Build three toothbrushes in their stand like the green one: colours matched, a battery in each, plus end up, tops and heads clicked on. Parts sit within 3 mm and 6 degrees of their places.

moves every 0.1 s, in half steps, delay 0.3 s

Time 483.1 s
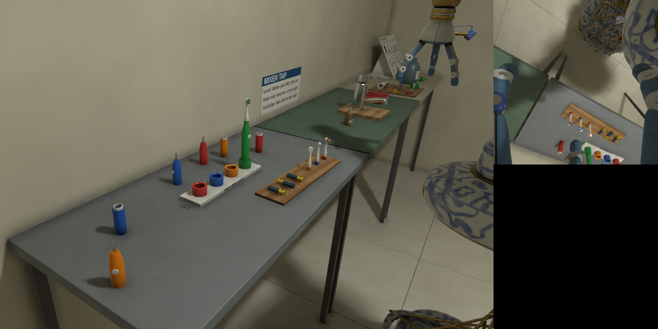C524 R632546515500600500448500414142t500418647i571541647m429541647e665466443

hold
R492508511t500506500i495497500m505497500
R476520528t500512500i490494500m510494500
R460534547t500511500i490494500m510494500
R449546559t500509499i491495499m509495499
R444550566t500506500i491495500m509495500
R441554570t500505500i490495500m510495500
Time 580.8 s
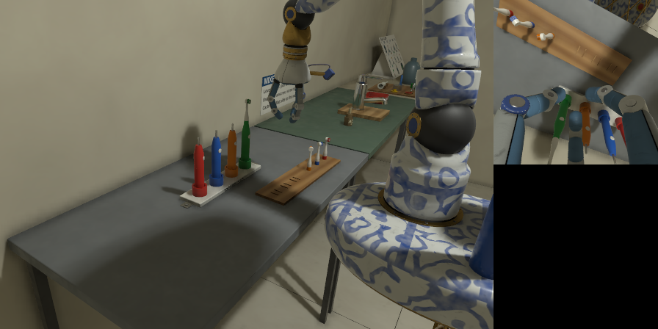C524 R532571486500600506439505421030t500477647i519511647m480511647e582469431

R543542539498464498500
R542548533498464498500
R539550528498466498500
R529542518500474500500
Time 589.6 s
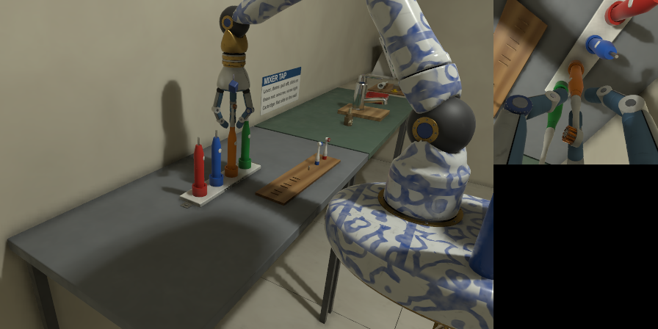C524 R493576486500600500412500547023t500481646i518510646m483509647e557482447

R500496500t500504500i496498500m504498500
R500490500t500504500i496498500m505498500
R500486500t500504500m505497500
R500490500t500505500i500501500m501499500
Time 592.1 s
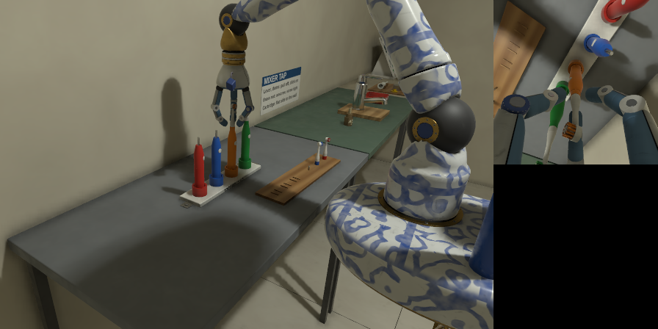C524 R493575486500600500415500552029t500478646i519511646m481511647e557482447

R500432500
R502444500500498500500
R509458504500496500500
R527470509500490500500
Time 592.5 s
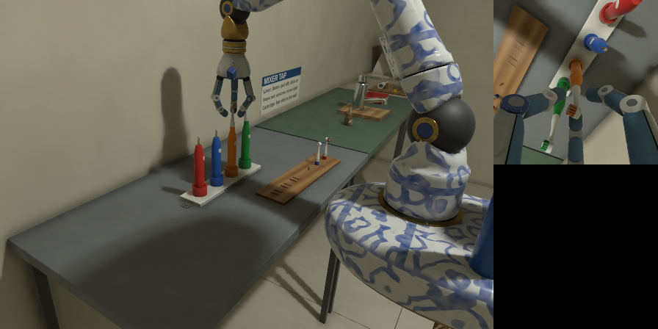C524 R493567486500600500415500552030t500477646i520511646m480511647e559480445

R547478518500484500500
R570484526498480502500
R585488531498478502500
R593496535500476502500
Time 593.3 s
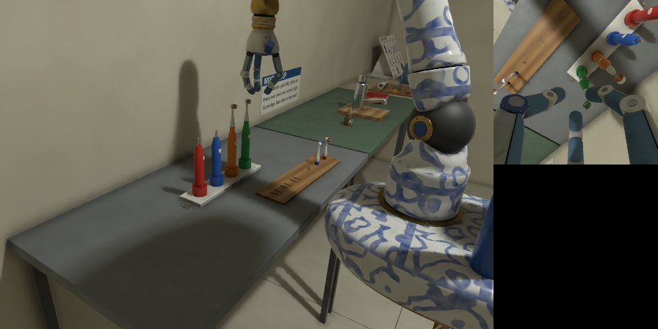C524 R513554493498600500406498534030t500477646i520511646m480511647e572473439

R579558534503468496500e525504519
R575566533503468496500
R573568531503468496500
R571568531500468498500
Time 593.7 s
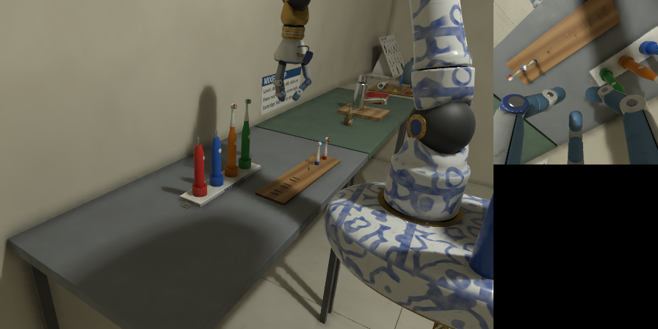C524 R532562501499600499401499513030t500477646i520511646m480511647e579472440

R570566528500468500500
R560562524500472500500
R547556518500476500500
R528546512500480500500
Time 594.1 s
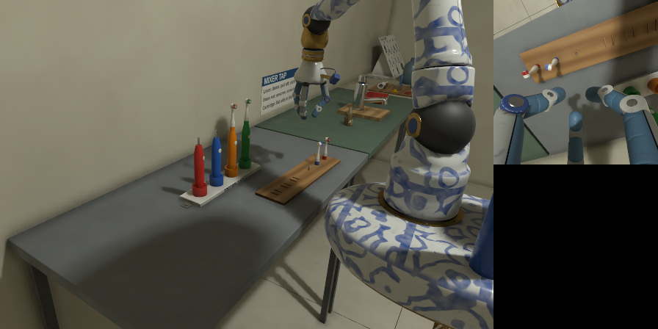C524 R548576507500600500401500489030t500477646i520511646m480511647e583474446

R513532507502486500500
R506516501
R502504498500498498500
R500500500
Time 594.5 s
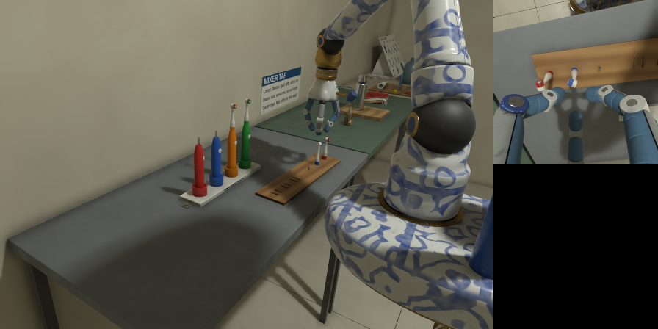C524 R559588511500600499405499470030t500477646i520511646m480511647e586478453

hold
R500502500
R501512496
R501526494
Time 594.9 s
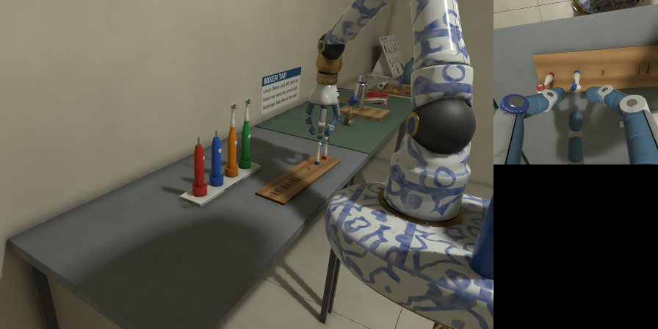C524 R559591512500600500406500467030t500477646i520511646m480511647e586478454

R501538496
R500548498
R498552500
R498550500
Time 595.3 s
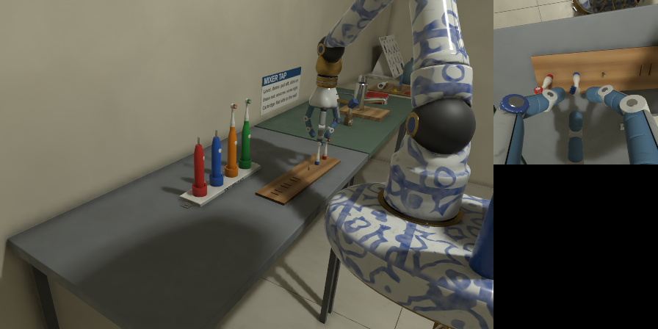C524 R559593511500600500405500467030t500477646i520511646m480511647e586479455

R500546500
R500538500t500502500i498499500m503499500
R500528500t500504500i496498500m505497500
R500518500t500504500
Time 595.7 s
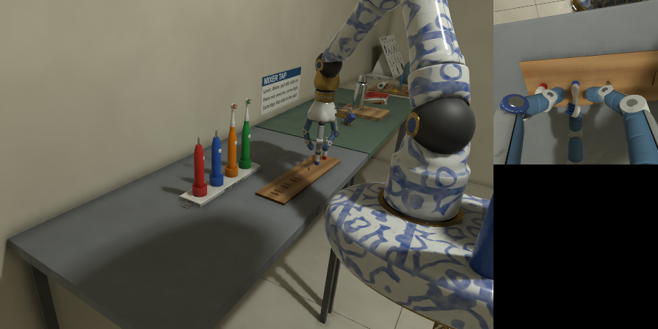C524 R559604511500600500406500467030t500477646i520511646m480511647e585483461

R500508500t500504500i496498500m505497500
R500502500t500504500i496498500m505497500
Rt500504500i496498500m505497500
Rt500504500i496498500m505497500
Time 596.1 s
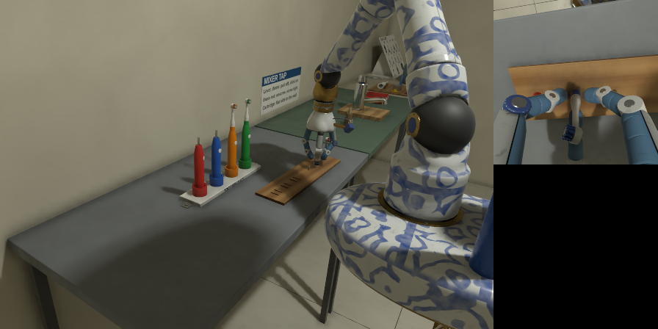C524 R559611511500600500405500467023t500480646i517510647m484509647e584486464

Rt500504500i496497500m505497499
R500500500t500504500i496497500m505497499
Rt500501500i498499499m503499499
Rt500504497i494497496m506496496
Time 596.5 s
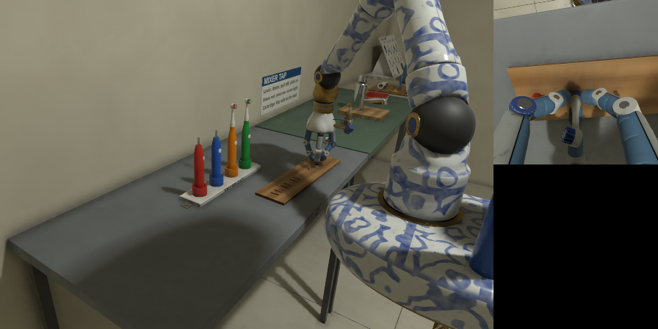C524 R559611511500600500405500467013t500485646i513508647m489506647e584486465

R500498500t500507496i490495494m510494494
R500484500t500508495i489494493m511493493
R500468500t500508496m511494494
R493464495500504500500m511495494
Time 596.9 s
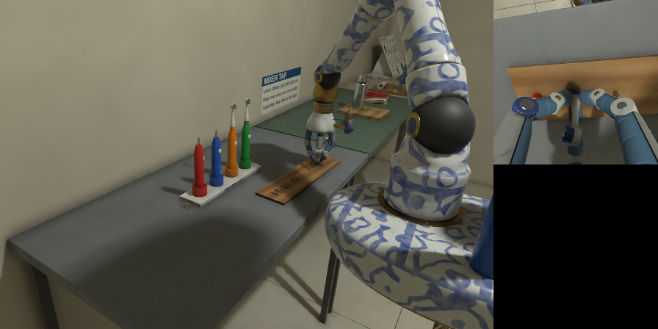C524 R559611511500600500405500467009t500486646i512507647m491505647e584486465

R484466489500508500500t500507497
R466462479500512498500i491493495
R451458468500516498500
R436450461500520498500
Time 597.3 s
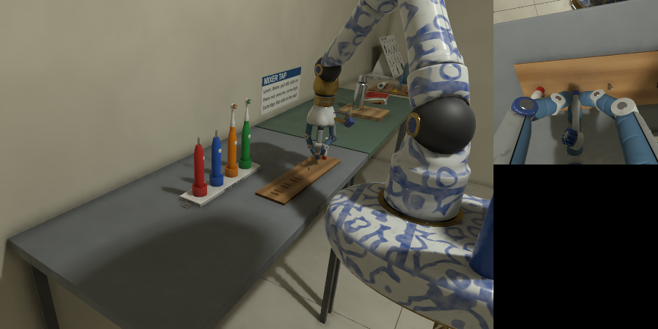C524 R558605510500600500405500469008t500487645i511507646m491504646e584484461

R429444455500524498500
R424440450500524498500
R422442450500524498500
R422440450500526498500m511497494
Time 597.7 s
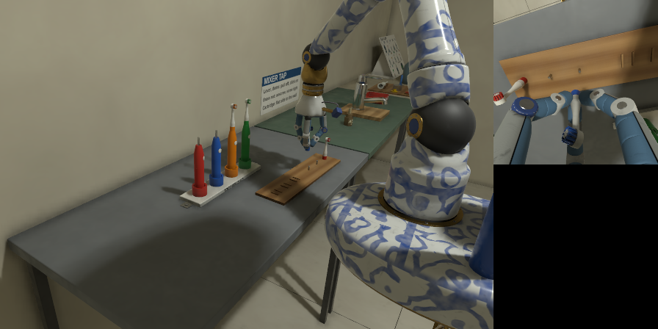C524 R547595503502600501402502482008t500487646i511506646m491504646e579479454

R425440448500526500500
R427440449502524502500
R427440449502526502500
R426440451500528502500
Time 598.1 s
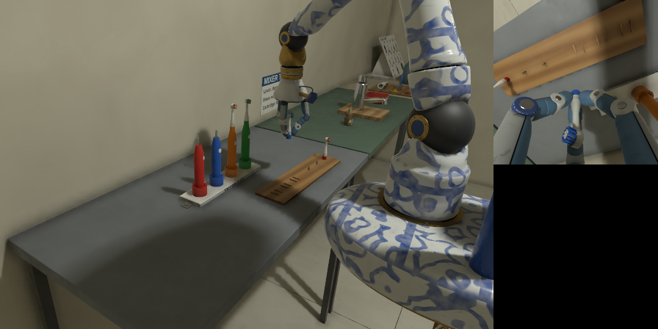C524 R531582493504600502400504501008t500487646i511506646m491504646e574474443

R426440451500528502500
R424444450499530504500
R420450453501534506500
R414470460499536506500
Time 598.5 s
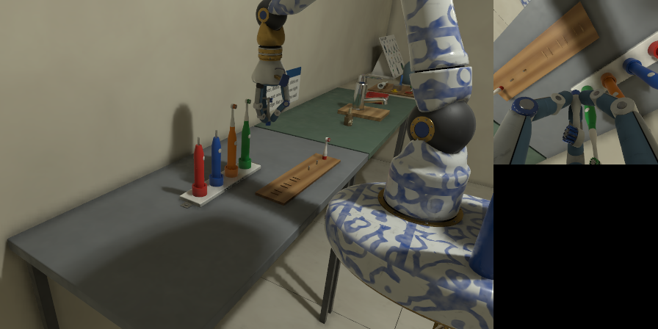C524 R515569482503600502402503521008t500487646i512506646m492504646e571472436

R412490470497536504500
R420514482498532502500e449528529
R433530491498526502500i489494494
R456534497498518502500
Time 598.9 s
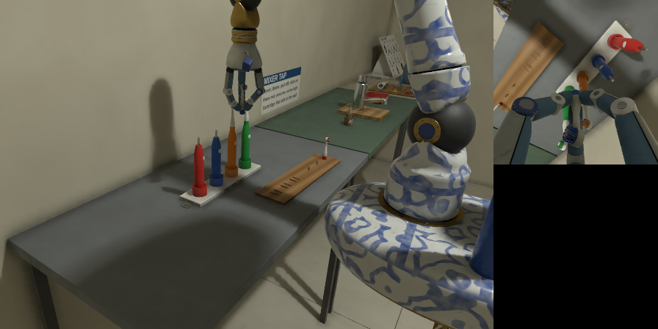C524 R497561472501600502410500544008t500487646i512506646m492504646e566473433

R476530499500510502500
R492518500
hold
hold
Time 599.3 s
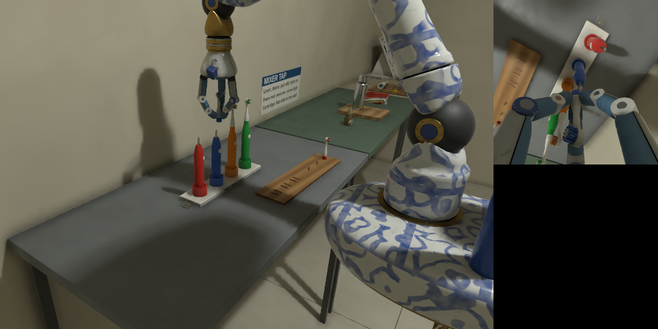C524 R484566471501600500419501559008t500487646i511506646m492505646e555479439

hold
R497508504498490502500
R494518509497482504500
R496522507498486502500
R502520502
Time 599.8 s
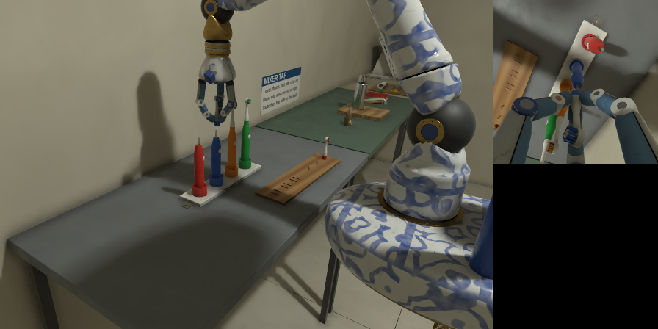C524 R484568471500600500420500560008t500487646i511507646m492505646e554480439

R500520500
R500522500
R500524500
R500524500t500505498i492494496m508498497
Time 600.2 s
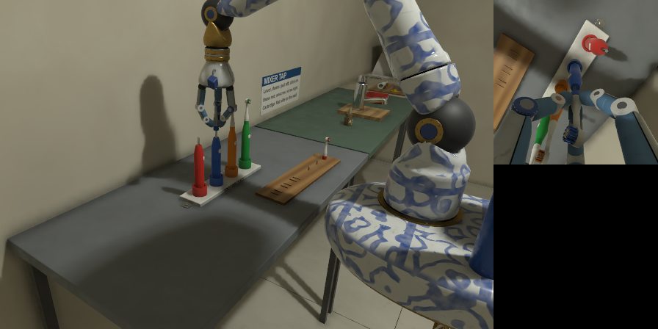C524 R483572472499600499415500552008t500487646i511507646m492505646e553481442

Rt500502499i497498499m503499499
R502510500t500499500i501500500m499500500
R500520498500500498500t500498500i501501500m499501500
R501532496503500496500t500498500i501501500m498501500
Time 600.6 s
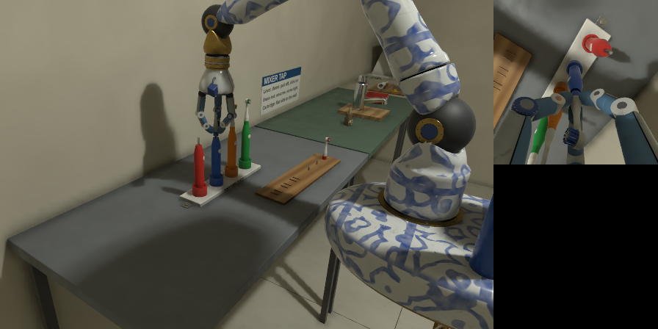C524 R483576472499600499415500552007t500487646i511506646m492504646e552482443

R499536496t500498500i501501500m498501500
R500536498t500494500i505503500m494504500
R502534500t500492501i506504500m491506500
R500532500t500492501i506504500m491506500
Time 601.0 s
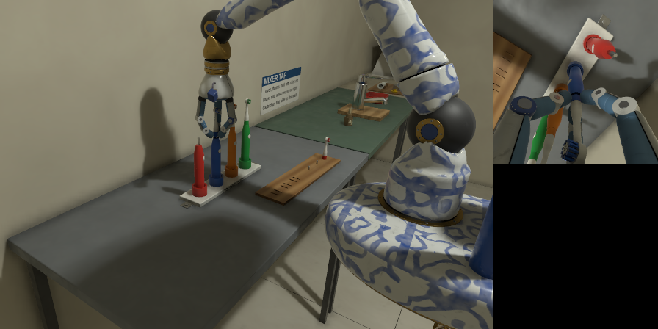C524 R483580472500600500415500552012t500485646i513507647m490505646e551483443

R500528500t500496501i503502500
R502532500t500501500i501500500m499501500
R500526502i499499500
R500520500m502499500
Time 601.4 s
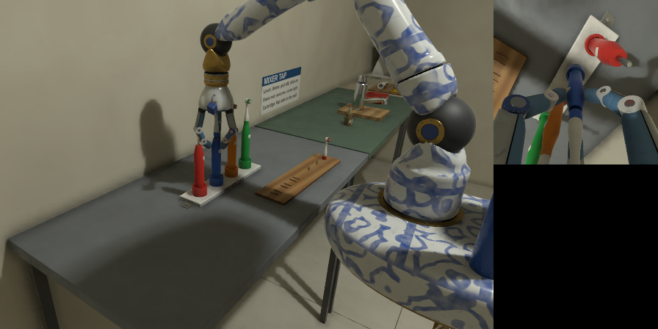C524 R483586472500600500415500552027t500477646i519511647m482510646e549485444

R500500500
R500476500
R500458500
R500452500
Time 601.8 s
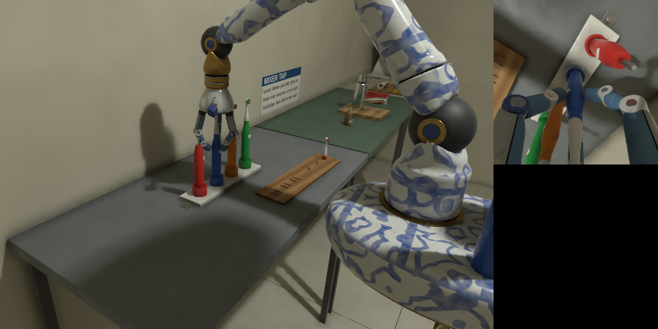C524 R483587471500600500415500552029t500478647i519511647m481511646e548485444

R500462500
R500472500t500503500i498499500m502499500
R500482500t500505500i496498500m503498500
Rm503498500
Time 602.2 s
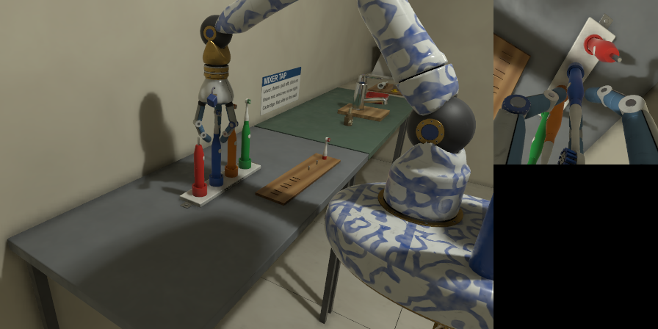C524 R483580471500600500415500552028t500478647i519511647m481511646e551483442

R500498500t500505500i496497500m504498500
R500496500t500505500i496497500m504498500
Rt500505500i496497500m504498500
R500496500t500505500i495498500m504498500
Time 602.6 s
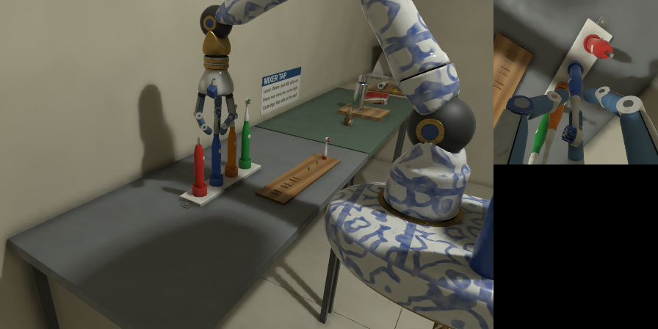C524 R483576471500600500415500552021t500482647i516509647m484510646e552482442

R500490500t500505500i495498500m504498500
R500486500t500501500i499500500m500499500
R500490500t500503498i495497497m505497497
Rt500506496i491494494m509494495
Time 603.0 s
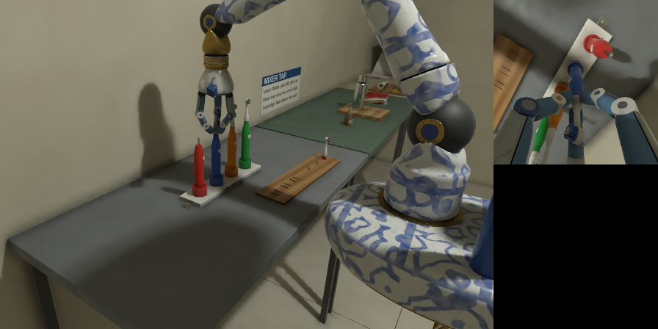C524 R483575471500600500415500552011t500488647i512507647m487508647e552482441

R500498500t500509495i488493492m512494493
Rm511494494
Rt500507496i489494494
hold
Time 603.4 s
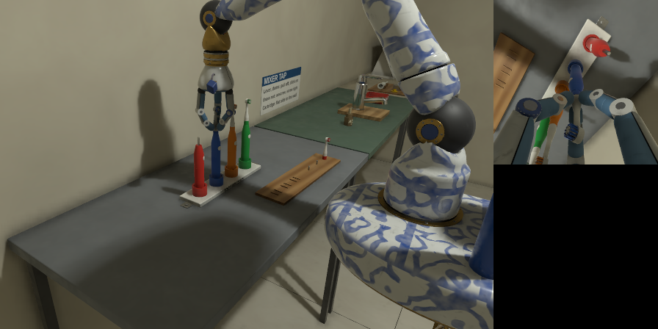C524 R483574471500600500415500552009t500489647i511506647m488507646e552482441

hold
R500506500
R500512500t500505498i492496496m508496496
R500512500t500502500i497499499m503499499
Rt500499500i501500500m499500500
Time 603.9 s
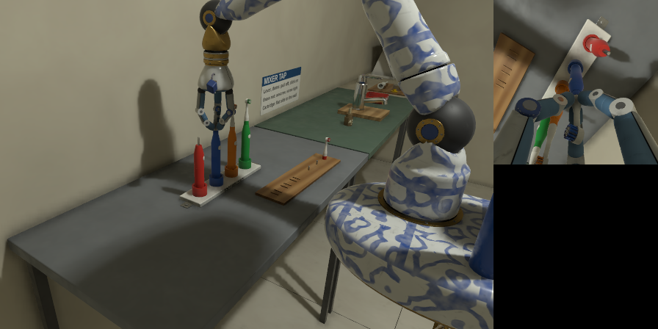C524 R483574471500600500415500552008t500490646i511505646m489507646e552482441

Ri501501500m499501500
Rt500498499i502501499m498501499
Rt500498500m498501500
Rt500493500i505503500m495503500
Rt500491500i507505500m493504500
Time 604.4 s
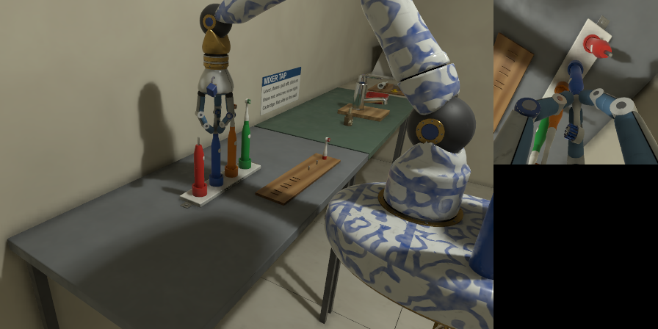C524 R483575471500600500415500552012t500488646i512506647m487508646e552482441

Rt500492500m495503500
Ri504503500
R502496500
R502476500
R500454500
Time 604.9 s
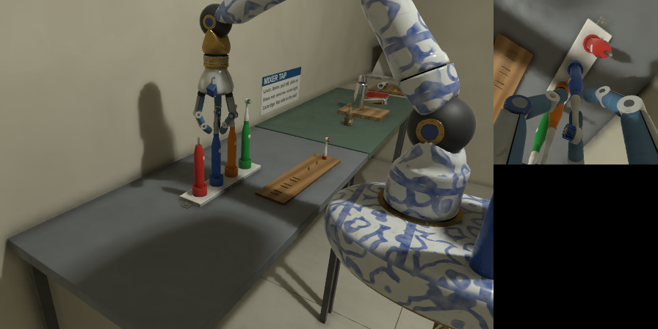C524 R483575471500600500415500552026t500479646i518510646m481511646e552482441

R500438500
R500432500
R504442503
R509456506
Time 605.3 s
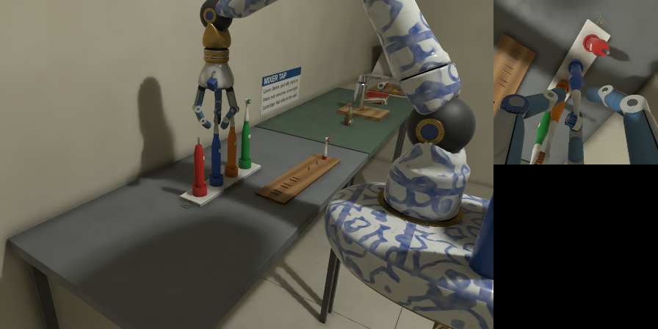C524 R483571471500600500415500552029t500478646i520511646m481511646e553481440

R525470515
R544480527500502500500
R565486540
R580490549500502498500
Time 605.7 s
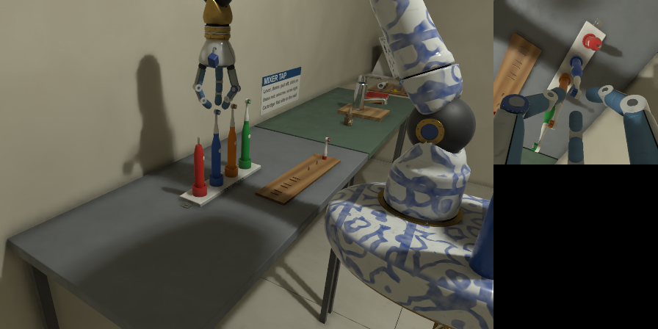C524 R484558472500600500415500552029t500478646i520511646m481511646e556478438

R585496554500502498500
R589500557
R591504557500502500500
R589510555
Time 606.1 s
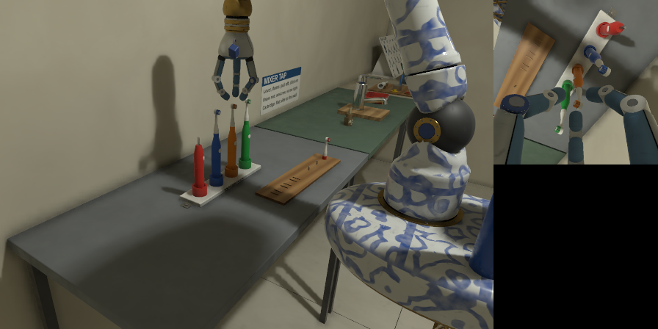C524 R497555480500600500415500553029t500478646i520511646m481511646e564475437

R587520556
R583530555500502498500
R577542552
R574552549500502500500e518508530
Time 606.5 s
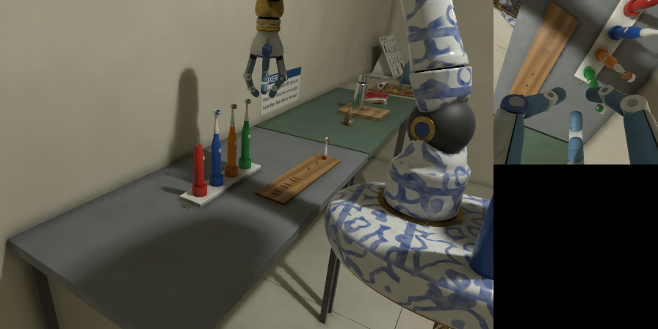C524 R516556491499600500416500554029t500478646i520511646m481511646e572472436

R574558549
R576556548500502500500
R576554546500504498500
R578552548
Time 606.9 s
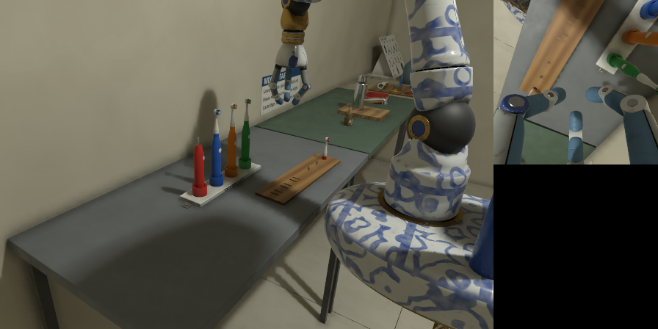C524 R533565503500600500417500555029t500478646i520511646m481511646e576473440

R578552548
R577550544502502500500
R568546538
R555542531502502498500
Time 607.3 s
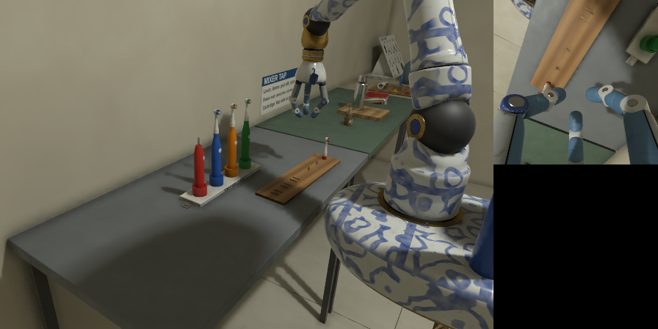C524 R549577513500600499418500557029t500478646i520511646m481511646e579476448

R538534522
R522526515
R509514506500502500500
hold
